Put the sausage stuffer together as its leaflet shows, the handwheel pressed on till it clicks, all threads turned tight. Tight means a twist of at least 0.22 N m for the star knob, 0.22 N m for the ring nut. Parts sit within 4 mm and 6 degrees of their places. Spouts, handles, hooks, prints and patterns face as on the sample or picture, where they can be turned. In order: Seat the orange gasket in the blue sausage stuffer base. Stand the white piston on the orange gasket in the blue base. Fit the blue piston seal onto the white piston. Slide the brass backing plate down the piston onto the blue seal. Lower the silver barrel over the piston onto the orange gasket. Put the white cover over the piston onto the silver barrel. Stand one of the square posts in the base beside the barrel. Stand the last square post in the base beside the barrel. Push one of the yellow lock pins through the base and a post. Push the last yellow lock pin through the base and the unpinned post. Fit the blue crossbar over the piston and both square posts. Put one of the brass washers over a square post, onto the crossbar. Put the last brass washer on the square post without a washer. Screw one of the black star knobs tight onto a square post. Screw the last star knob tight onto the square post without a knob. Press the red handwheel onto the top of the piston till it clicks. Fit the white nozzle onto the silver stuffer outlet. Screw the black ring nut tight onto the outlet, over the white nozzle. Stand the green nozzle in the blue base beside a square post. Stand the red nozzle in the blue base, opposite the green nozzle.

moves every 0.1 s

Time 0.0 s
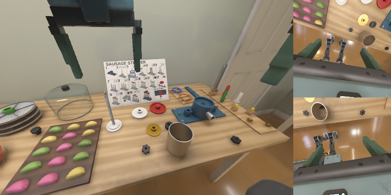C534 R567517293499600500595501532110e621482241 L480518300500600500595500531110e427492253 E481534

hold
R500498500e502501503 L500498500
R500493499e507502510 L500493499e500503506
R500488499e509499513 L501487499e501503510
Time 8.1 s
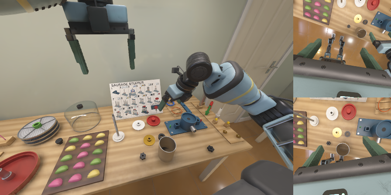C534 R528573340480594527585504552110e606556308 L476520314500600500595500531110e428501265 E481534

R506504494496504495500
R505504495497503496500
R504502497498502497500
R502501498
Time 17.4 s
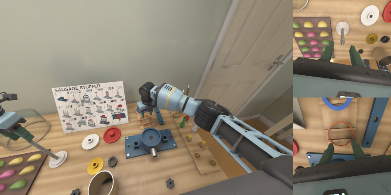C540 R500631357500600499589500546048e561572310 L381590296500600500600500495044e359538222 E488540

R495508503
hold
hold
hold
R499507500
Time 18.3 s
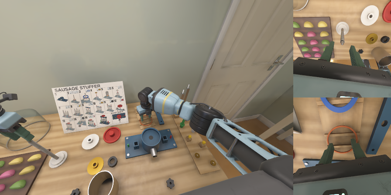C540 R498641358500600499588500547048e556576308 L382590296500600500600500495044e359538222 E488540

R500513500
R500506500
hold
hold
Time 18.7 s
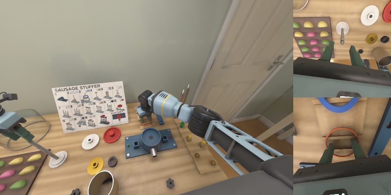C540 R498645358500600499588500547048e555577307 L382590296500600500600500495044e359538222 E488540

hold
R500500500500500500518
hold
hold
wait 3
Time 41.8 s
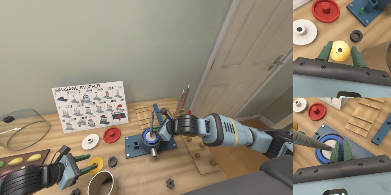C540 R509621324445575536554499584010e614582285 L435632290545574550574500433053e359556217 E488540

hold
hold
hold
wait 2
R503496498 L501508501500501500500
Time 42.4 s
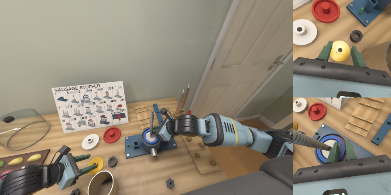C540 R509621324445575536554499584020e614582285 L435632290545574550574500433053e359556217 E488540

R507491495 L501516501e502505508
R512484492 L501522501e503508510
R518480491 L500524500
R527483494500498500500 L501520500
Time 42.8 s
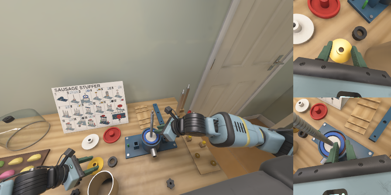C540 R515615321445575536554499584020e620578283 L436640290546574549574500432053e360560221 E488540

R535490498500495500540 L500513500
R544496502499493500540 L500506500
R550500505499491500540
R552502507500491501540
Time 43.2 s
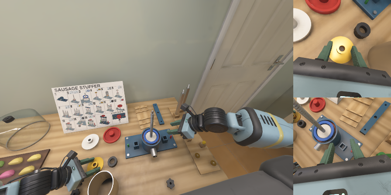C540 R533613321442576530546500589051e634564272 L436644291546574549574500432053e361562221 E488540

R552503508500491501540
R551502508500491500540 L500500500
R548501507500492500530
R537501505500494500500
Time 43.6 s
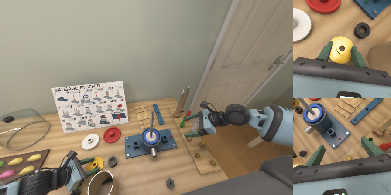C540 R555613325438575522534500594109e642552260 L436644291546574549574500432053e361562221 E488540

R523501503500495500500
R511501501
hold
hold
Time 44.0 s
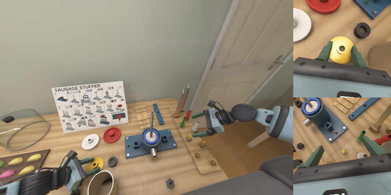C540 R561614326437575519530501595110e643550257 L436644290546574549574500432053e361562221 E488540

hold
L500500500500500500468
hold
hold
hold
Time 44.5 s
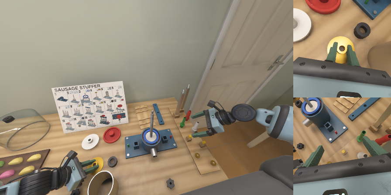C540 R561614326437575519530501595110e643550258 L436644290546574549574500432026e361562221 E488540

hold
hold
L500500500500500500494
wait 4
L500493500
L500485501
L500473502
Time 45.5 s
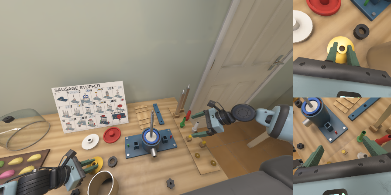C540 R561614326437575519530501595110e643550257 L436641291545574549574500432026e360560221 E488540

L499462504500500500500
L498452511
L497447517500499500500
L496445520
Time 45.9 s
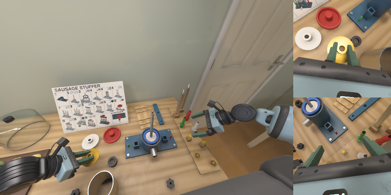C540 R561614326437575519530501595110e643550258 L435622295545574549574500433026e358551218 E488540

L496446521500499500500e499477501
L496445521e500478503
L495445521500498500500e501481504
L496446520e502483506
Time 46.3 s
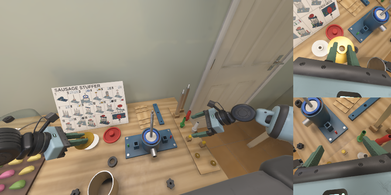C540 R561614325437575519530501595110e643550258 L433598304544575550575500434026e358542219 E488540

L496445520e503482508
L497446521501499499500e504482510
L499448521e505481513
L505453521500498500500
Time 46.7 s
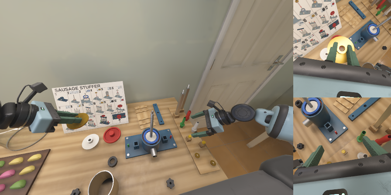C540 R561614326437575519530500595110e643550258 L431575313543574551576500435026e360534224 E488540

L511460520
L518466521501498500500
L524472521
L532479520500499500500e519479532
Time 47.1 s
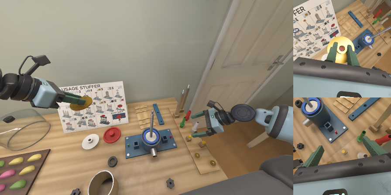C540 R561614326437575519530501595110e643550258 L439560322542575552578500437026e365526235 E488540

L539484520500498500500e522480534
L545491520e527482537
L550496520501498500500e532482538
L553497520e536483538
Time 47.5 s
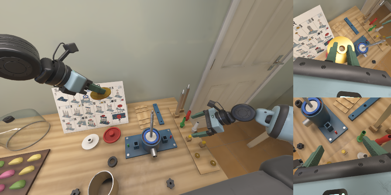C540 R561614326437575519530500595110e643550258 L458556330540575553579500439026e377517251 E488540

L554499520500499500500e540487538
L554499520500498499500e543490536
L554501519e544492532
L553501516501499500500e545493528
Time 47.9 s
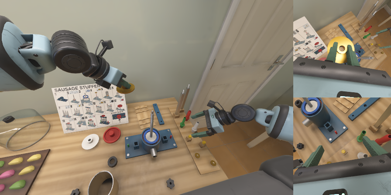C540 R561614326437575519530501595110e643550258 L482556339539575553580500441026e396512267 E488540

L548501511501498500500e542493522
L541503498
L533506485500498500500
L524510469500498500500
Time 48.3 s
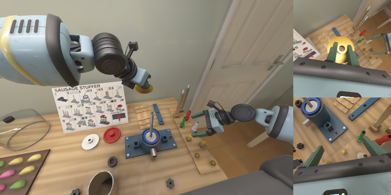C540 R561614326437575519530501595110e643550258 L500558339538575554582500443026e411510274 E488540

L517511457e505489496
L513513452500499499500e502489495
L510514456e504492497
L505513473500499500500e503498500
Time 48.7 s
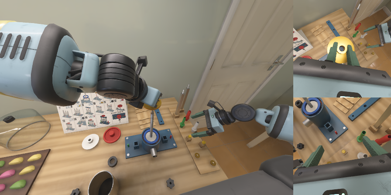C540 R561614326437575520530500595110e643550258 L507563320537574556583500444026e413506273 E488540

L502513489e502504503
L500507498e501503502
L499502500
hold
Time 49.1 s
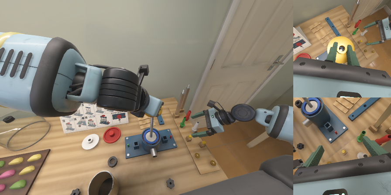C540 R561614326437575519530501595110e643550258 L507567317537575556583500445026e413507274 E488540

hold
hold
L500501500
L500503499
L500505498
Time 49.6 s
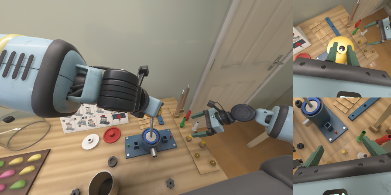C540 R561614326437575519530501595110e643550258 L507568317537575556583500445026e413507274 E488540

L500505499
L500505500
L501505500
L501505499
